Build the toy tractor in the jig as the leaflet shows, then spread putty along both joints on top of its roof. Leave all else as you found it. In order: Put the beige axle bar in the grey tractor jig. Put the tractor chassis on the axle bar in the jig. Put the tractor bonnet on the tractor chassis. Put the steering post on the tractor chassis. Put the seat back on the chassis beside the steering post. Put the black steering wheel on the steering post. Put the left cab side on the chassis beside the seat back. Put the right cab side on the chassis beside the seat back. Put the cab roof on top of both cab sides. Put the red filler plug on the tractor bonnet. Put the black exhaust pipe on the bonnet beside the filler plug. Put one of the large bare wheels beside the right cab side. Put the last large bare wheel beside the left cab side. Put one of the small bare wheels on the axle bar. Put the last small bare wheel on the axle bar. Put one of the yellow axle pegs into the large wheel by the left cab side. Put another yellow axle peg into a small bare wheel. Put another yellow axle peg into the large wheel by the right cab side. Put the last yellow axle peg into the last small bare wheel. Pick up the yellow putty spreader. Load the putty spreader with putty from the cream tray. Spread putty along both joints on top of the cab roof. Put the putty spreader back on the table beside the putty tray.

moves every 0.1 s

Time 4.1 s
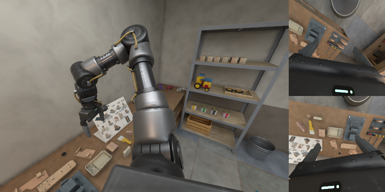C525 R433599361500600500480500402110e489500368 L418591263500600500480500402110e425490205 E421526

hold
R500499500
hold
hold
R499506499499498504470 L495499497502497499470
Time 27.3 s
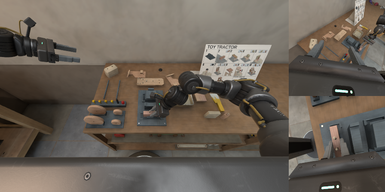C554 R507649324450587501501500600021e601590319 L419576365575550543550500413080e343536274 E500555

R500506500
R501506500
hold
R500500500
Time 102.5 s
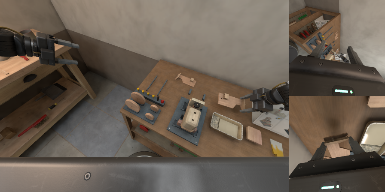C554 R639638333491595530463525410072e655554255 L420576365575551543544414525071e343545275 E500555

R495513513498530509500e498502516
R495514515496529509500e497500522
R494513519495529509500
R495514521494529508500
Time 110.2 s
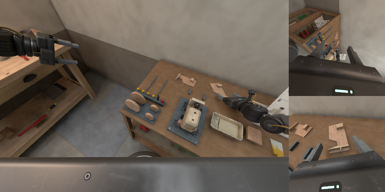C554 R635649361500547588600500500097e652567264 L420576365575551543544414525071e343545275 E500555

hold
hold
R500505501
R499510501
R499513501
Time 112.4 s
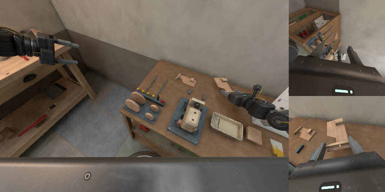C554 R634637361501548588600498500072e654563259 L420576365575551543544414525071e343545275 E500555

R488449494491498491500
R482452490487497487500
R477455488484496484500
R477459487483496483500
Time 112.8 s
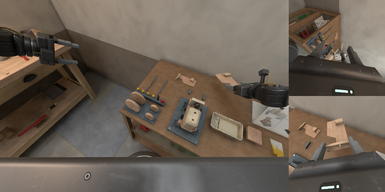C554 R627618357507562578598481506072e656555251 L420576365575551543544414525071e343545275 E500555

R477465487482495483500
R476471486480494482500e489479553
R475479484478493482500
R474489484477492482500e475465570
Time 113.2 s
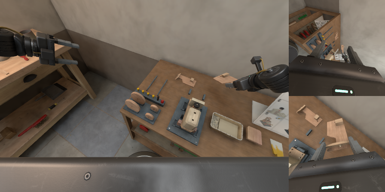C554 R617608350517578560590462523072e652548267 L420576365575551543544414525071e343545275 E500555

R472498483476491483500e467454568
R473501483475491484500e460443563
R475501482475491486500e454443555
R474501481474490487500e450450550
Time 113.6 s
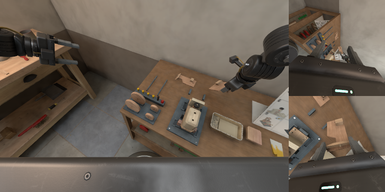C554 R606608343528589535576457548072e639529291 L420576365575551543544414525071e343545275 E500555

R473501480473489489500e446455544
R471501481472489491500e442457539
R470500481472489493500e438460534
R470500481472489494500e442473530
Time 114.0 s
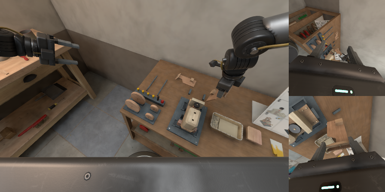C554 R595608336536593506562471573072e617512307 L420576365575551543544414525071e343545275 E500555

R471500481473488496500e450487527
R473501482474489498500e453492524
R477501486478491499500e458491518
R482501492485495500500
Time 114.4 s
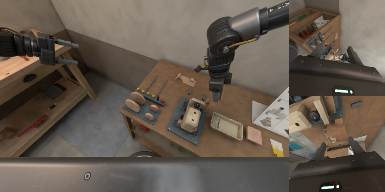C554 R585608329541589481550496587072e598507316 L420576365575551543544414525071e343545275 E500555

R486502497492497500500
R488504502
R491504504
hold
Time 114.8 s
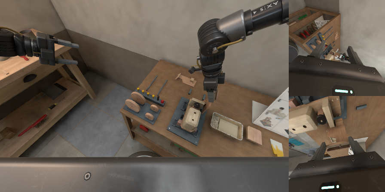C554 R581609330541588478548500588072e591508319 L420576365575551543544414525071e343545275 E500555

hold
R500500500
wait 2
R498501501
R496501502
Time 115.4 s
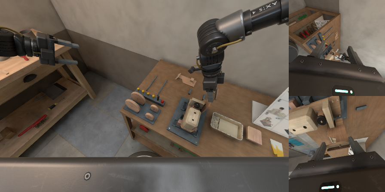C554 R581610330541589478548500588072e591508320 L420576365575551543544414525071e343545275 E500555

R495502503499500499500
R495502503
R496502502
R497503502
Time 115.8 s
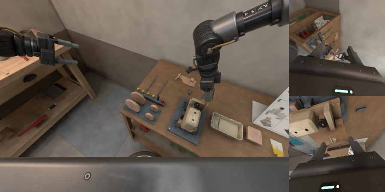C554 R579610331542588477548500588072e588509321 L420576365575551543544414525071e343545275 E500555

R499505500
R500506500
R501506500
R500506500
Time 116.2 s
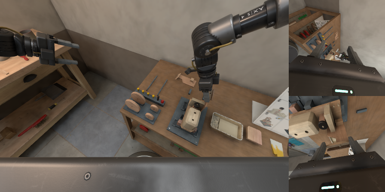C554 R578613332541588477548500588072e588511322 L420576365575551543544414525071e343545275 E500555

R500506500
R500506500
R500506500
R500506500
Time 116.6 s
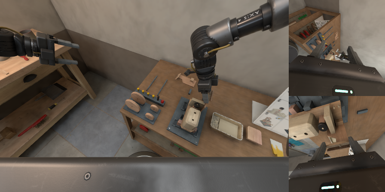C554 R578615332542588477548500587072e588512323 L420576365575551543544414525071e343545275 E500555

R500500500
hold
hold
hold
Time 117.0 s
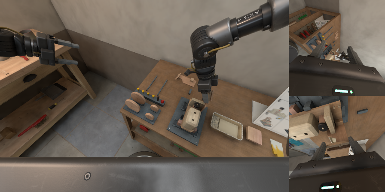C554 R578615332542588477548500587072e588512323 L420576365575551543544414525071e343545275 E500555

hold
hold
R501500500500500500513
hold
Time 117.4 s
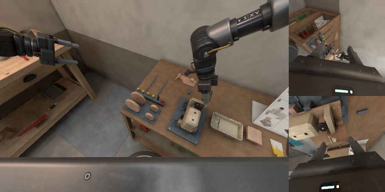C554 R578615332542588477548500587074e588512323 L420576365575551543544414525071e343545275 E500555

hold
R500500500
R500497500
R500490500
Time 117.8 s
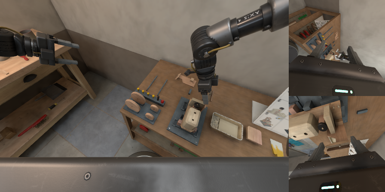C554 R578615332542588477548500587085e588512323 L420576365575551543544414525071e343545275 E500555

R500482500
R500476501501501501500
R499476502503502503500
R499481507507505508500
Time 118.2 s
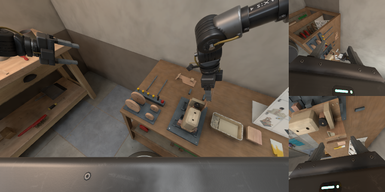C554 R578606332540589478550499587085e590506319 L420576365575551543544414525071e343545275 E500555

R498487512510508513500
R498488516514511518500
R498487519516513521500
R497485520516514522500
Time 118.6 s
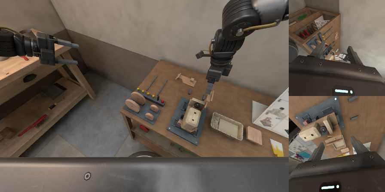C554 R577601338516598491562497579085e608504309 L420576365575551543544414525071e343545275 E500555

R496484520514514523485e556519467
R495483521513514524500
R496484521512514525500
R497483521511514526500
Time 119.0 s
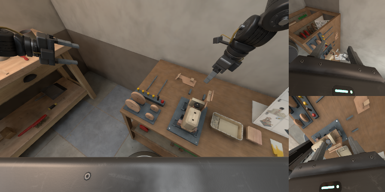C554 R576594347484598509576506565070e628512296 L420576365575551543544414525071e343545275 E500555

R497482520510514527500
R497481520509513527500
R497480520508513527500
R497480520507512528500
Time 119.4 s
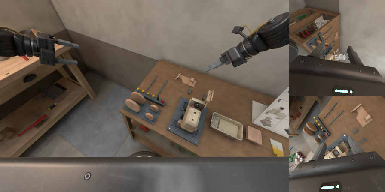C554 R574586355453584527581528552070e642525284 L420576365575551543544414525071e343545275 E500555

R497480519506511529500
R498480518505509528500
R499481517504508526500
R499486513503505520500
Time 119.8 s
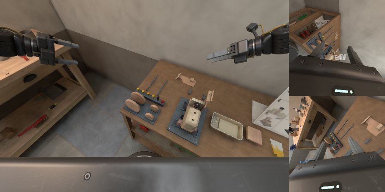C554 R574579361432562539573551545070e648537275 L420576365575551543544414525071e343545275 E500555

R499491507502503513500
R499495503
R499498501501501502500
hold
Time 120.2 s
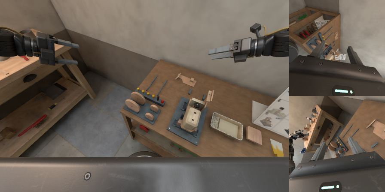C554 R573576364425550543566561543070e650540274 L420576365575551543544414525071e343545275 E500555

hold
hold
B500500497
B500500491
